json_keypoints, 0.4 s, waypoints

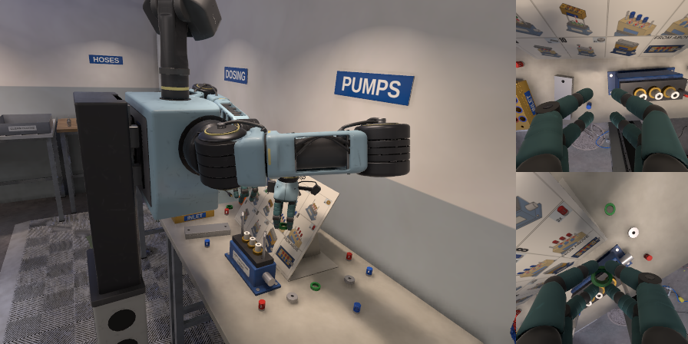R 334 -67 983, 1 0 -100, -64 -77 0, 7, tips 19 -12 131, 19 11 131, -19 11 131, -19 -12 131. L 303 124 995, 0 -1 -100, -8 -100 1, 22, tips 19 19 131, 19 -19 131, -19 -19 131, -19 19 131. Base. Camera -144 -723 1410, 48 82 -32, 87 -49 5
{"right": {"points": [333.6, -66.6, 1103.3, 343.0, -56.6, 983.4, 325.6, -77.4, 983.3], "thumb": [18.7, -11.9, 130.6], "index": [18.6, 11.3, 130.6], "middle": [-18.6, 11.4, 130.7], "ring": [-18.6, -12.0, 130.7]}, "left": {"points": [303.5, 125.2, 1115.0, 301.8, 103.1, 995.1, 305.1, 145.5, 994.8], "thumb": [18.7, 19.4, 131.3], "index": [18.6, -19.3, 131.3], "middle": [-18.6, -19.2, 131.0], "ring": [-18.6, 19.1, 131.2]}, "base": [0.0, 0.0, 0.000]}

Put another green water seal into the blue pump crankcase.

{"right": {"points": [277.5, -9.1, 1064.6, 282.2, 2.4, 944.6, 272.9, -20.5, 944.6], "thumb": [18.7, -11.0, 130.3], "index": [18.6, 10.1, 130.3], "middle": [-18.6, 9.8, 130.2], "ring": [-18.6, -10.5, 130.3]}, "left": {"points": [338.0, 233.1, 1077.4, 335.9, 212.3, 957.3, 340.0, 254.6, 957.4], "thumb": [18.7, 19.8, 131.3], "index": [18.6, -19.5, 131.3], "middle": [-18.6, -19.9, 131.3], "ring": [-18.6, 18.5, 131.2]}, "base": [0.2, 0.4, -0.001]}
